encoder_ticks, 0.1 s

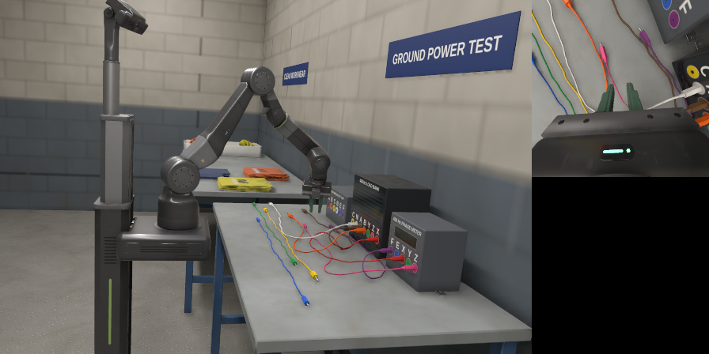R joints -14 45 81 24 45 -72, 601 138 947, 12 32 -94, 94 -33 0, 22. Torso joints 512. Base. Camera 84 -1546 1370, 18 97 -17, 98 -17 7
1889,2560,2971,2316,2559,1227,22,512,0,0,2048

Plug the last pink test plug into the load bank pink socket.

1842,2588,2960,2332,2556,1173,22,512,0,0,2048
